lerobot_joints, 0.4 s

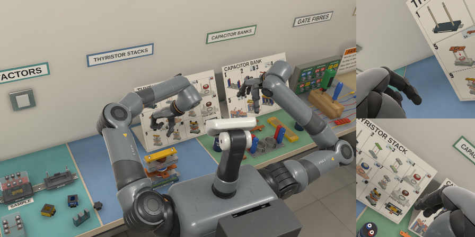R joints 11 84 29 129 86 -96 39, 460 -352 320, 0 0 -100, 100 0 0, 96, tips 17 -13 122, 29 106 123, 6 107 125, -18 107 121. L joints 112 32 -90 78 -96 103 -77, 540 -9 191, -11 12 -99, -73 -68 0, 31, tips 17 -13 123, 26 -78 125, 6 -43 75, -13 -40 67. Torso joints 620. Base. Camera -465 414 1126, 70 -35 -62, -39 -92 7
{"right_j1.pos": 10.8, "right_j2.pos": 84.0, "right_j3.pos": 28.8, "right_j4.pos": 129.1, "right_j5.pos": 85.7, "right_j6.pos": -96.0, "right_j7.pos": 38.7, "right_grip.pos": 100, "right_thumb_x.pos": 16.8, "right_thumb_y.pos": -12.7, "right_thumb_z.pos": 121.9, "right_index_x.pos": 29.1, "right_index_y.pos": 105.9, "right_index_z.pos": 123.5, "right_middle_x.pos": 5.6, "right_middle_y.pos": 107.0, "right_middle_z.pos": 124.6, "right_ring_x.pos": -18.0, "right_ring_y.pos": 106.8, "right_ring_z.pos": 121.1, "left_j1.pos": 111.5, "left_j2.pos": 31.6, "left_j3.pos": -90.2, "left_j4.pos": 78.2, "left_j5.pos": -96.4, "left_j6.pos": 103.1, "left_j7.pos": -76.7, "left_grip.pos": 32, "left_thumb_x.pos": 16.7, "left_thumb_y.pos": -13.4, "left_thumb_z.pos": 123.3, "left_index_x.pos": 26.4, "left_index_y.pos": -78.1, "left_index_z.pos": 124.8, "left_middle_x.pos": 5.6, "left_middle_y.pos": -43.4, "left_middle_z.pos": 74.5, "left_ring_x.pos": -13.1, "left_ring_y.pos": -40.5, "left_ring_z.pos": 66.6, "t1.pos": 620.4, "forward.pos": 0.0, "left.pos": 0.0, "turn_left.pos": 0.0}

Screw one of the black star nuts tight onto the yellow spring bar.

{"right_j1.pos": 10.8, "right_j2.pos": 84.0, "right_j3.pos": 28.8, "right_j4.pos": 129.1, "right_j5.pos": 85.7, "right_j6.pos": -96.0, "right_j7.pos": 38.7, "right_grip.pos": 100, "right_thumb_x.pos": 16.8, "right_thumb_y.pos": -12.7, "right_thumb_z.pos": 121.9, "right_index_x.pos": 29.1, "right_index_y.pos": 105.9, "right_index_z.pos": 123.5, "right_middle_x.pos": 5.6, "right_middle_y.pos": 107.0, "right_middle_z.pos": 124.6, "right_ring_x.pos": -18.0, "right_ring_y.pos": 106.8, "right_ring_z.pos": 121.1, "left_j1.pos": 108.4, "left_j2.pos": 18.6, "left_j3.pos": -100.7, "left_j4.pos": 62.1, "left_j5.pos": -89.4, "left_j6.pos": 104.4, "left_j7.pos": -68.1, "left_grip.pos": 28, "left_thumb_x.pos": 16.8, "left_thumb_y.pos": -15.4, "left_thumb_z.pos": 123.4, "left_index_x.pos": 26.3, "left_index_y.pos": -73.9, "left_index_z.pos": 124.8, "left_middle_x.pos": 5.6, "left_middle_y.pos": -43.4, "left_middle_z.pos": 74.2, "left_ring_x.pos": -13.3, "left_ring_y.pos": -40.8, "left_ring_z.pos": 66.2, "t1.pos": 620.6, "forward.pos": 0.0, "left.pos": 0.0, "turn_left.pos": 0.0}
